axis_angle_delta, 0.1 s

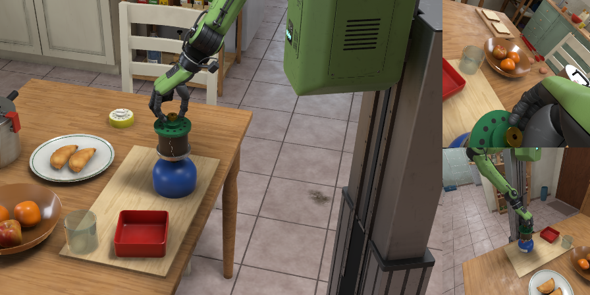R 312 -435 248, -4 -2 -100, 100 8 -4, 32, tips 15 23 124, 24 70 125, 6 71 125, -10 41 65. Base. Camera 412 947 1086, -14 -82 -56, -99 16 1

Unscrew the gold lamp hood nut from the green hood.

position: -0.1 0.0 0.1; rotation: 0.03 -0.11 -0.99 21.7; gripper: 3.2; thumb: 0.0 0.0 0.0; index: 0.0 0.0 0.0; middle: 0.0 0.0 0.0; ring: 0.0 0.0 0.1
base: 0.0 0.0 0.0
